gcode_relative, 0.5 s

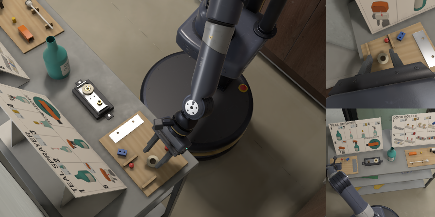R 609 129 840, 59 -18 -78, -29 -96 0, 50. Camera 985 328 1917, -43 -22 -88, -59 81 8

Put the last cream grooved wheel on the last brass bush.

G91 G1 X-0.6 Y-0.2 Z-25.5 A-0.2 B-0.4 C0.5 S50.4
